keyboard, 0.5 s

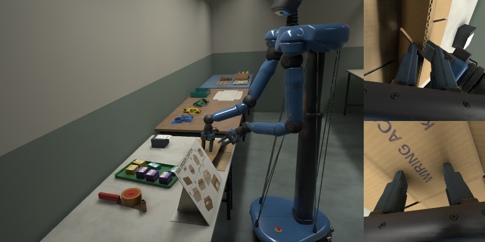R 131 822 1851, -10 99 -11, 75 0 -66, 55. L 225 747 1767, -76 59 28, -55 -81 21, 24. Base. Camera 850, -2 30 95, 100 7 0

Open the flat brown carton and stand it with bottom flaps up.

L> a9 r2 w2 x1
